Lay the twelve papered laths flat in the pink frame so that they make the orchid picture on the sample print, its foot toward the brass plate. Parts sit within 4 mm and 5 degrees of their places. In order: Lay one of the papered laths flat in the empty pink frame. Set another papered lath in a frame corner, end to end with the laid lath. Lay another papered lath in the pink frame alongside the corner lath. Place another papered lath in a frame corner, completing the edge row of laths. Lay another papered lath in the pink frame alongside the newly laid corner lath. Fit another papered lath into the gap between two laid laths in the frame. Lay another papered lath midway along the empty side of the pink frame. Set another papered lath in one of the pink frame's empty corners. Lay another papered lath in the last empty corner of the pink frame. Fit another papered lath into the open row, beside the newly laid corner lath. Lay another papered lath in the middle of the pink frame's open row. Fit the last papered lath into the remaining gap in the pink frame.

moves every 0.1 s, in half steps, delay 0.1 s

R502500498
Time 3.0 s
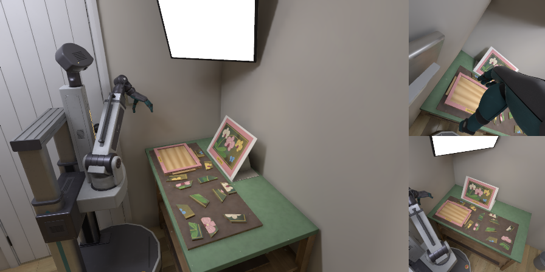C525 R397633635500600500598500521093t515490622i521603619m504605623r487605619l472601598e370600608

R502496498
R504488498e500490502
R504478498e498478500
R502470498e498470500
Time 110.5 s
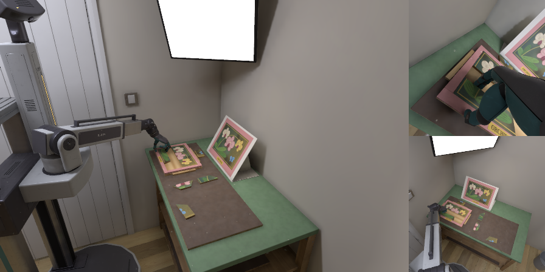C525 R423705631485599494591516537060t515510622i524585623m506585623r491531578l482533569e396645598

R512476502
R514470500502500498500
R524472498502500494500m500500499l500500501
R548480499504500490500
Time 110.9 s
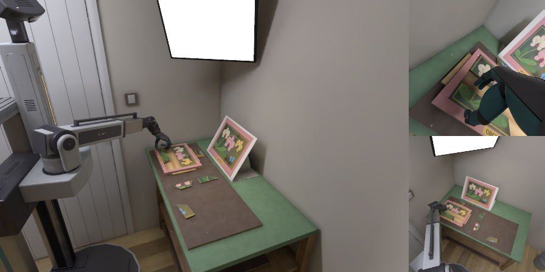C525 R425700632486599495591515538060t515510622i524585623m506585623r491532578l482532570e398642598

R574494499506502488500
R600500498506502488500
R620500500506502488500
R630500500504502490500
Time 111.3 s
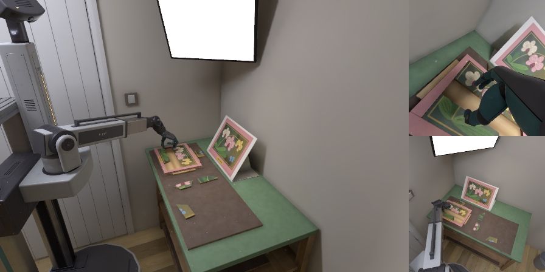C525 R440698632494600498593507537060t515510622i524585623m506585623r491531578l482532570e407641597

R632502500504502492500
R634500500
R628502498502502496500
R614508498
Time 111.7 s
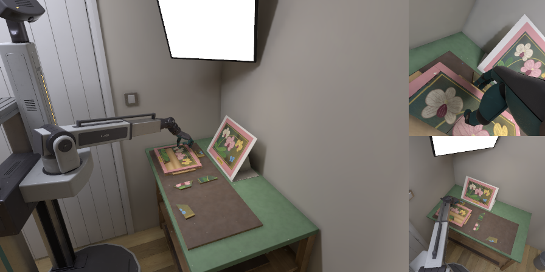C525 R468698632498600500593502536060t515510622i524585623m506585622r491531578l482532570e429643598

R588514498500502498500
R562516499
R534516499
R514510498
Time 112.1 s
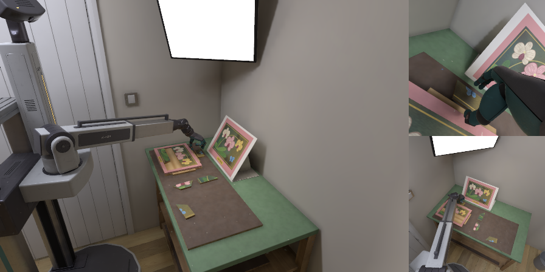C525 R487701632499600500594501535060t515510622i524585623m506585622r491531578l482532570e447646600

hold
hold
hold
hold
R514500506
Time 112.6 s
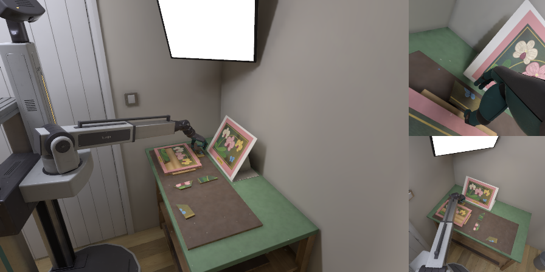C525 R489702632500600500594500535060t515510622i524585623m506585622r491531578l482532570e448647600

R524502510
R520516506
R508528500
R502530498
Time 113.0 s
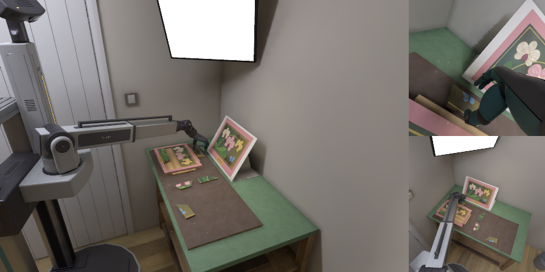C525 R492704633500600500594500535060t515510622i524585623m506585622r491531578l482532570e451648601

R500524498
R502514500
R506504500
R512504502
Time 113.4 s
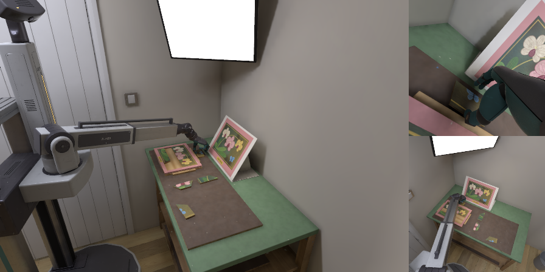C525 R492708633500600500594500535060t515510622i524585623m506585622r491531578l482532570e452653601

R518504506
R520504506
R518504504
R504504498t500502500
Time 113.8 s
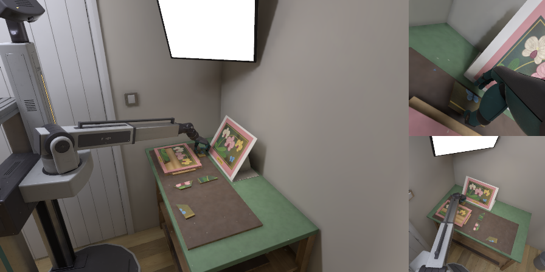C525 R495708634499600500594501535061t515509622i524585623m506585622r491531578l482532570e454653603

R490504494
R488510492
R492514494
R498512496500502500500
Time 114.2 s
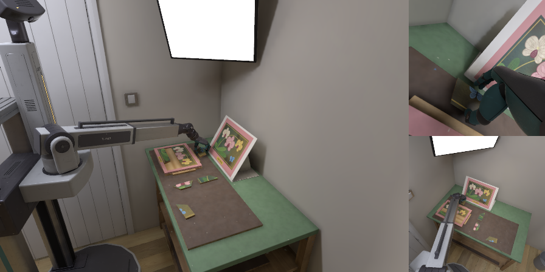C525 R494709634500600500594500535059t515511622i524585623m506585622r491531578l482532570e453653602

hold
Rt500499500
hold
Rt500502500i500498500m500499500
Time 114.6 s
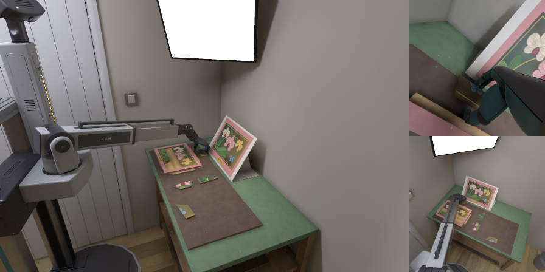C525 R494710634499600500594501534060t515510622i524584623m506585622r491531578l482532570e453654602

Rt500504500i500495500m500495500
Ri500495500
Rt500505500i500495500m500495500
Ri500495500m500495500
Rt500505500i500495500
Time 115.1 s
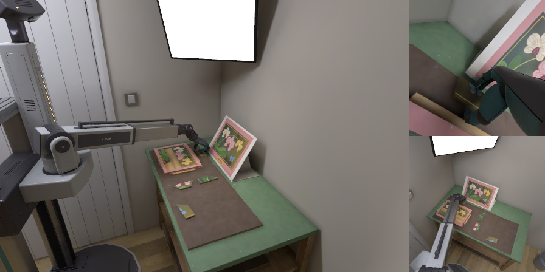C525 R493710634499600500594501534054t515511622i524579623m506579623r491531578l482532570e453654602

Rt500506500i500495500m500496500
Rt500506500i500495500m500496500
Rt500507499i500495500m500496500
Rt500502499i500499500m500496500
Rt500507499i500498500m500499500
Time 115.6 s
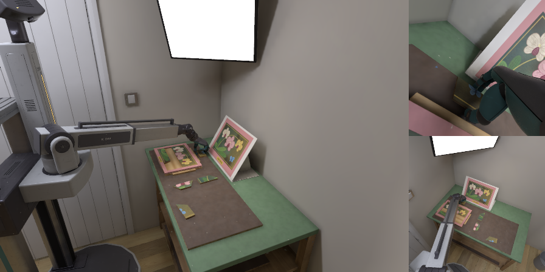C525 R493710634499600500594501534047t515512623i524573623m506574623r491531578l482532570e453654602

Rt501513498i499494499m500496499r500499496l501500498
Rt501519497i499491499m500494498l502499496
Rm500493498r500499496
R502500500t501519497i499490499m500492498r500499496l502499496
R502486500t501519496r500499496l501499496
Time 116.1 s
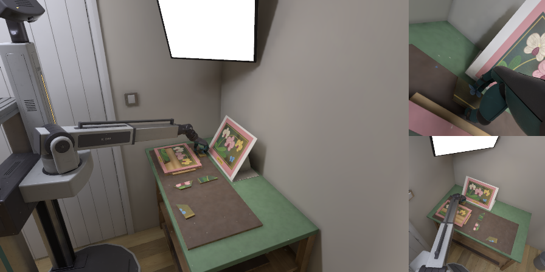C525 R493710634499600500594501534045t515513622i524573623m506574623r491531575l483531566e453654602

R502470498r500499496l501499496
R496456490i499490498r500499496l501500496
R486452480m499491498r500499496l501500497
R467458465r500499496l501500497
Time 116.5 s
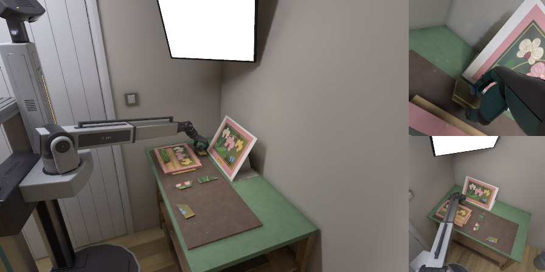C525 R493704633500600500594500534045t515514622i524573623m507574623r492529570l484530561e452650601

R449470445500498500500r500499496l500500498
R431484425
R418494411500498500500r500500496l500501499
R410500404500498502500
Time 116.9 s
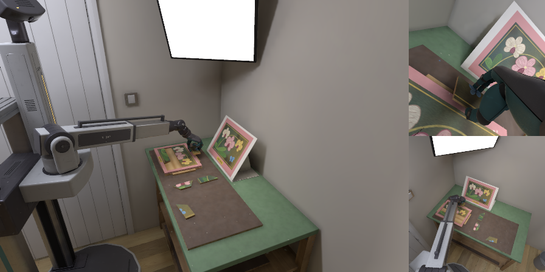C525 R480698620500600500594500535045t515514622i524573623m506574623r492528567l483530558e441644590

R408500400500498502500
R408500402
R410502406498498502500r500501497
R425508419
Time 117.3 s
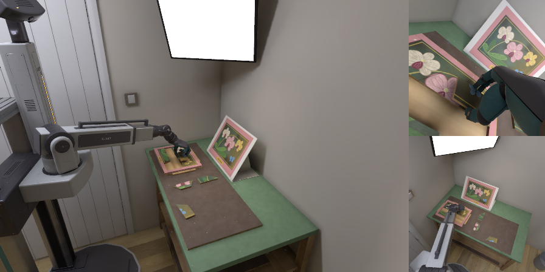C525 R460698600500600501593499536045t515514622i524573623m506574623r492528565l483531557e422643570

R441514435
R461520455
R480518474
R494512488
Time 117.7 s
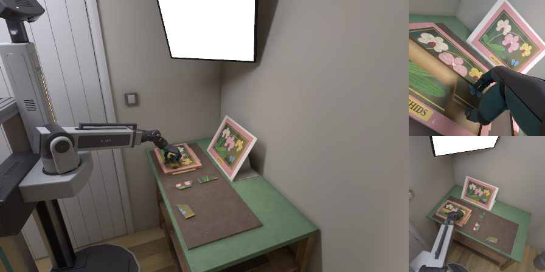C525 R449701588500600500593500537045t515514622i524573623m506574623r492529564l483531557e408644556

R500504496
hold
hold
R502504500
R502510500
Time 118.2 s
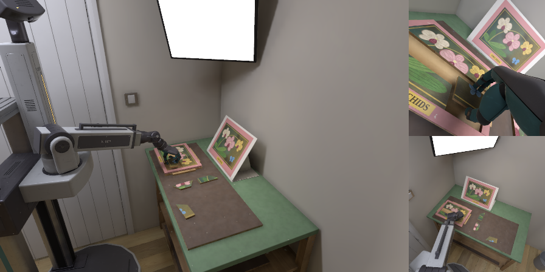C525 R448702587500600500593500537045t515514622i524573623m506574623r492529564l483531557e407645555

R502516498500502500500
R504520498
R504518498
R504512496
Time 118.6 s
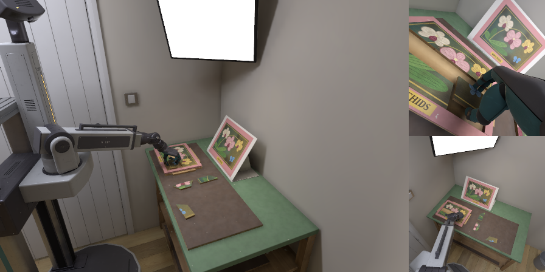C525 R448705587500600500593500536045t515514622i524573623m506574623r492529564l483531557e408647556

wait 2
R502502498
hold
Rt501513498i499492499m500493498r500500499
R502500498t500504500i500497500m500498500l501500500
R502496498500500502500t500499500i500501500m500501500r499500500l500500499
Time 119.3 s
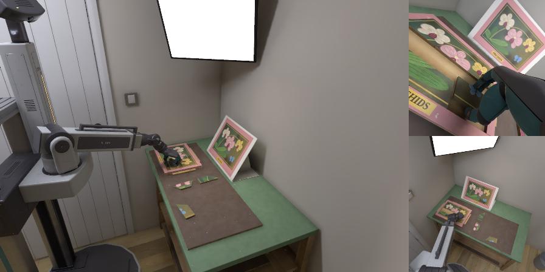C525 R448707587500600500593500536045t515514622i524574623m506574623r492529564l483531557e408649556

R504494498496500512500r499500500l499500500
R506490500490500522500i500501500m500501500r500500499l500500501
R496492498490500522500t500499500i500501500m500501500r501500500
R486494494494498514500t500497500i500503500m500503500
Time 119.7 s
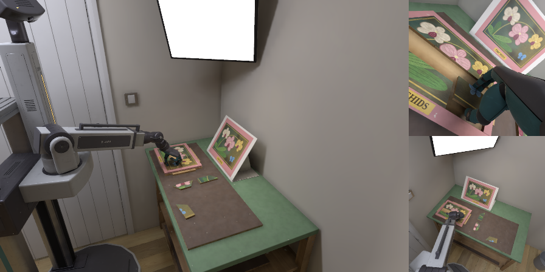C525 R448705587489599496593511536048t515513622i524575623m506576623r492529564l482531556e412646557

R478498488t500493500i500508500m500508500r500500503l500500502
R474498486500500502500t500495500i500509500m500509500r499501506l500500507
R478500488t500499500l500501510
R486500492t500502500l500500506
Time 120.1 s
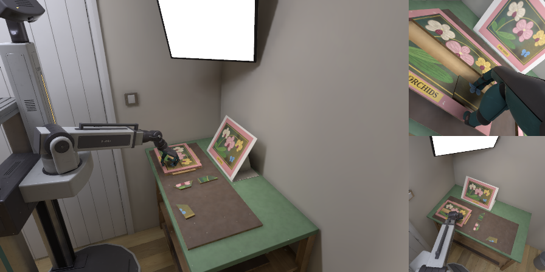C525 R443705584485599494592516536062t515507622i524584623m506584623r492529569l482531561e410644556

R494500496t500503500r500500505l500500506
Rr500500505l500501505
Rm500499500l500501506
R502500498r499501503l500501502
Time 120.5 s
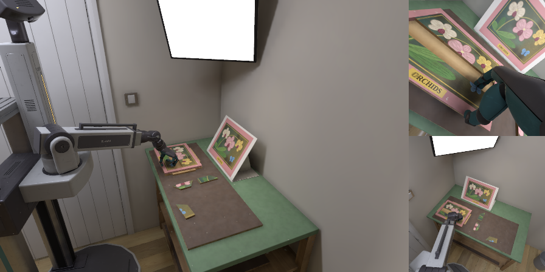C525 R441705584485599494592516536062t515510622i524586623m506586623r492530576l482531568e408644555

Rm500499499l500501502
R508500500
R514496504i500499499m500499499
R514486504i500499500
R510478502
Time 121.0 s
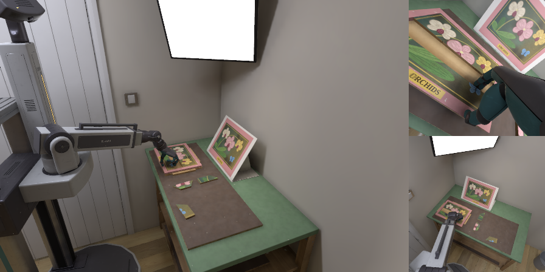C525 R443704584485599494592516536061t515510622i524585623m506585622r491531578l481532570e409644556

R514472496502500498500
R520470490502500494500m500500501
R535482471504498490500
R553494453506496488500
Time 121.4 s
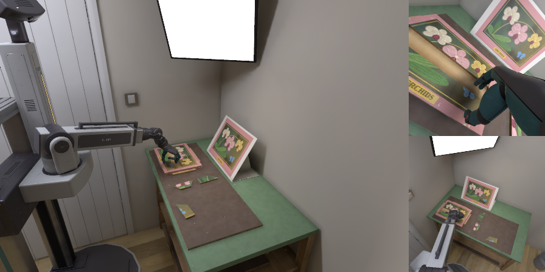C525 R445699584487599495592514536060t515510622i524585623m506585622r491531578l481532570e411640555

R569500429506494488500
R576500409506494488500
R578500393504494490500
R578502381504494492500
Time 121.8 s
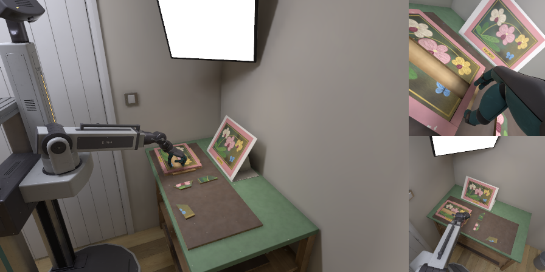C525 R459698570496600499591505540060t515510622i524585623m506585623r491531578l481532570e418641541

R572502373502494494500
R562500369500496498500
R552500363498496500500
R541500359498494500500
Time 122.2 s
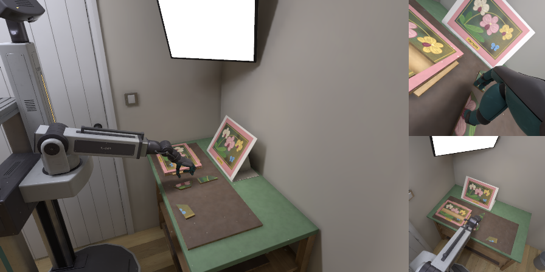C525 R474698543499600501590500544060t515510622i524585623m506585623r491531578l481532570e428642518

R529502359498494498500
R521502362498494498500
R510502368498494500500
R502500374498494502500
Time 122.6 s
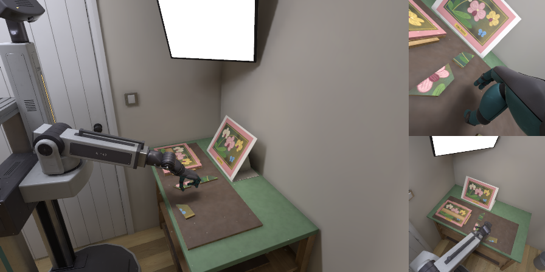C525 R480699513500600501588500548060t515510622i524585623m506585623r491531578l481532570e434642494

R494500394498496500500
R491502418498496500500
R489514450
R492526474
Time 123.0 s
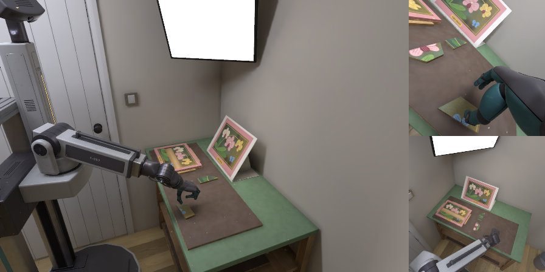C525 R479699491500600501586499552060t515510622i524585623m506585623r491531578l481532570e433642475

R496532490
R500528496
R502518500
hold
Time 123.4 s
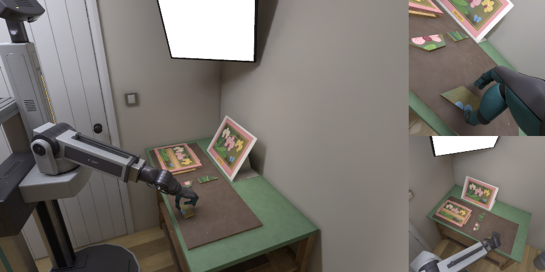C525 R478704487500600500585500552060t515510622i524585623m506585623r491531578l481532570e433647472

hold
hold
R498512500500498500500
R496524500
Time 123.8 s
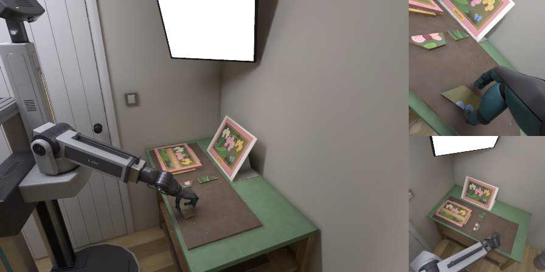C525 R478705487500600500585500552060t515510622i524585623m506585623r491531578l481532570e433647472

R498526500
R500522500
hold
hold
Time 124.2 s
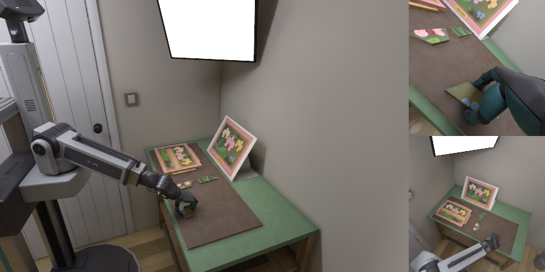C525 R477710487500600500585500553060t515510622i524585623m506585623r491531578l481532570e432651472

Rt500502500m500498500
Rt500505500i500497500m500495500
Rm500495500
Ri500497500m500494500
Ri500497500m500494500
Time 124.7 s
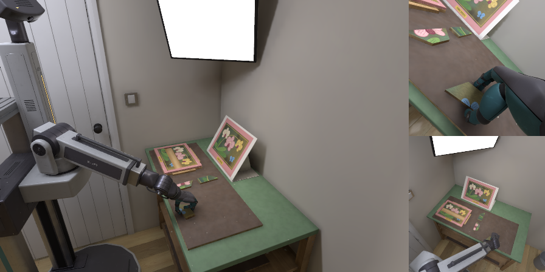C525 R477710487500600500585500553055t515512622i524582623m506580623r491531578l481532570e432651472

Rt500504500i500497500m500494500
Ri500497500m500494500
Rt500505500i500497500m500494500
Rt500500499i500496500m500499500
R502504498i500495500m500499499
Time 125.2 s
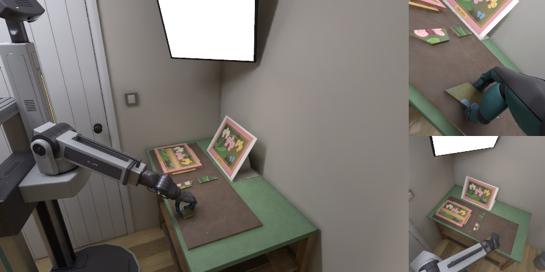C525 R477710487500600500585500553048t515514623i524578623m506575624r491531578l481532570e432651472

Ri500494500
Ri500493500
Rt500504500i500497500m500497500
Rt501510499i499495499m500494499r500499497l501499498
Rt501516498i499493499m500491498r501499496l502499496
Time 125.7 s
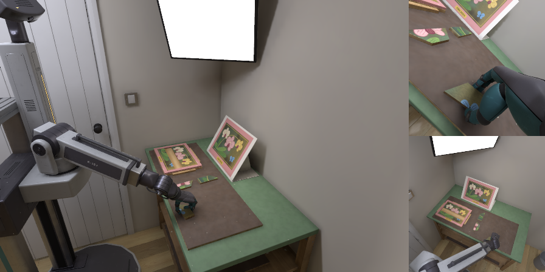C525 R477710487500600500585500553047t515513622i524574623m506575623r491531578l481532570e432651472

Rt501516497i499492498r501499496
R502500500t501518497i499489499m499490498r500499496l502500496
R502486500r500499496l502500496
R502470502r500499496
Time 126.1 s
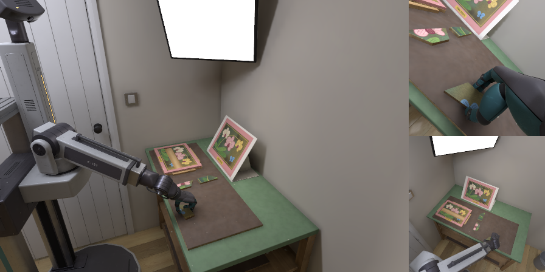C525 R477710487500600500585500553045t515514622i524574623m506574623r492530574l483531566e432651472

R504458508i499490498r500499496l501499496
R506454520r500499496l500499496
R511460544500502500500
R511472568500504500500r500499496l500500498
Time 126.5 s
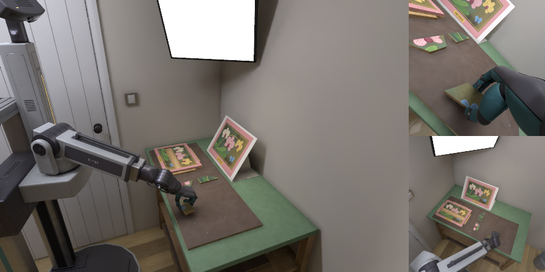C525 R478702489500600500585500553045t515514622i524573623m506573623r492529570l484531560e432645474

R508486596502506500500
R502496618502506500500r500500496l500501498
R496500632500504500500
R488500638500504500500
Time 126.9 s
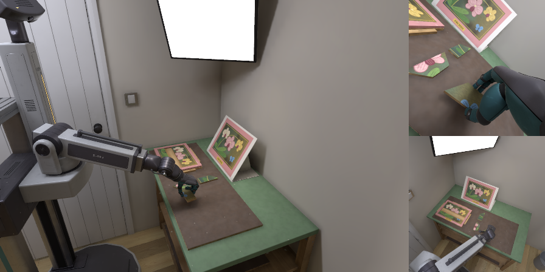C525 R479698508500600500587500549045t515514622i524573623m506573623r492528567l483531558e433642490

R481498640502506500500
R471498641502506500500t500518497r500501498
R462500637502504500500
R454500635502504500500
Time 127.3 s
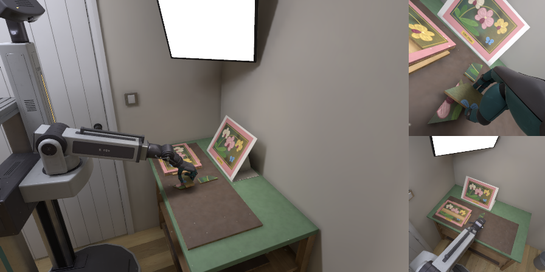C525 R475698538499600499589501546045t515514622i524573623m506573623r492528565l483531557e429641515

R448500629502506500500
R442500623502506500500
R438500615502504500500
R436500603502504500500
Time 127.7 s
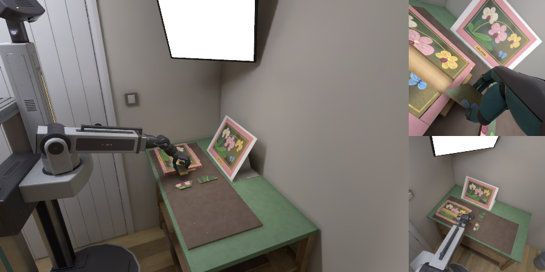C525 R464698566500600499591500542045t514514622i524573623m506573623r492529564l483531556e420641538

R442506583502504502500
R453514561502504502500
R469518537
R480518520
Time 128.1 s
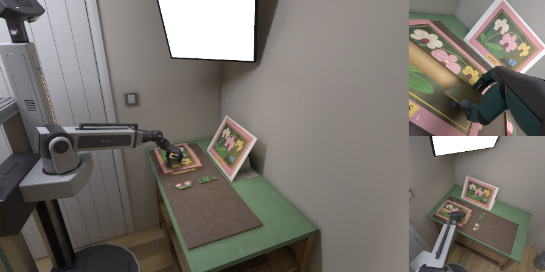C525 R452699585500600500592500539045t514514622i524573623m506573623r492529564l483531556e411643554

R492512506
hold
hold
hold
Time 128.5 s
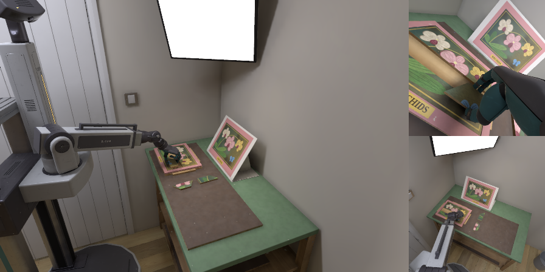C525 R449702588500600500592500539045t514514622i524573623m506573623r492529564l483531556e408645556

R506502500498502508500
R508504500494502516500
R510508500490502522500
R510508500490500524500
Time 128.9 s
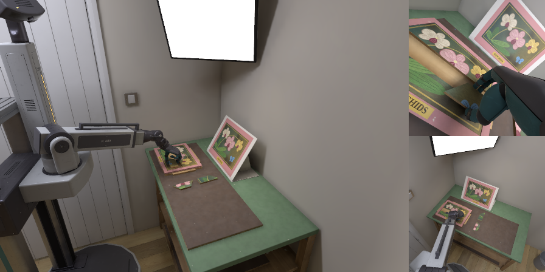C525 R449703588492600497592508538045t514514622i524573623m506573623r492529564l483531556e411644557

R508508500492500520500
R506506498494500514500t502518496m500491497
hold
hold
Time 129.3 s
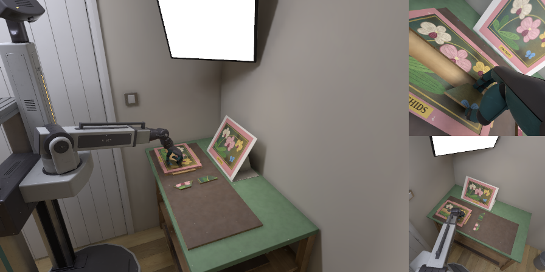C525 R450704588479597492590522537045t514514622i524573623m506573623r492529564l483531556e419643560

hold
R502498498t501509499i499495500m500495499
R502496498500500498500t499500500i500499500m500499500r500500501
R500494496506500486500t500499500i500501500m500501500r500500501
R496492496512500476500r500500499
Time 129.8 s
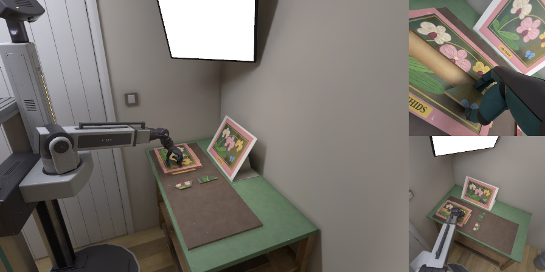C525 R450704588481598492591521537047t515513623i524574623m506574623r492529565l483531556e419643561

R496492496511500472500t500499500i500501500m500501500r500500499
R502494500510500476500i500501500m500501500
R512500504506500486500t500495500i500505500m500505500r500500501
R522504508t500494500i500509500m500510500r500500503l500500502
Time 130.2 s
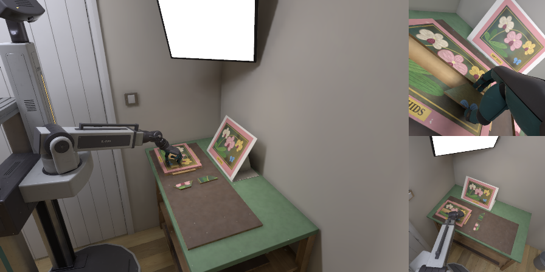C525 R450702588499600500593501538050t515511623i524576623m506576623r492529565l483531557e410645556

R528506509t500497500r499501509l500500505
R526504510t500501500i500505500l499500508
R520502506r499502508l500500510
R514502504r500502505l499501509
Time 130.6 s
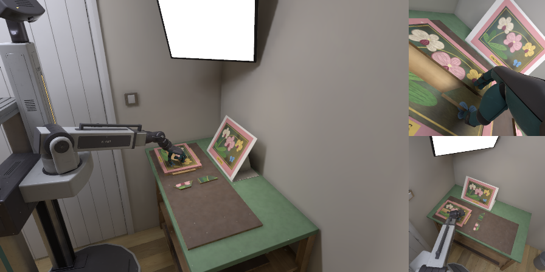C525 R455703590500600500593500537062t515508623i524585623m506585623r492530573l483531563e414646558

R508502500t500502500r500501503
Rr500501501
hold
hold
R500498498
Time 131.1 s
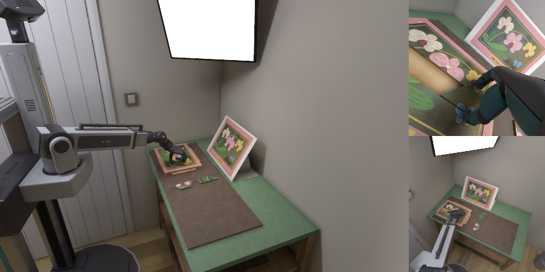C525 R457704590500600500593500537060t515510623i524585623m506585623r491532578l482532570e415647559

R496494496
R496484496
R498478496
R502476492500494500500
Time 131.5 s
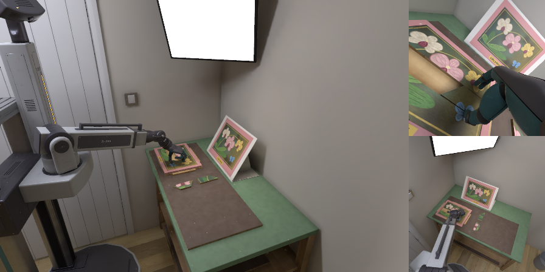C525 R456701590500600500593500537060t515510623i524585623m506585623r491532578l482532570e415645558

R506480484500486500500
R511488468500472502500
R515496450500458502500
R521500434500442500500
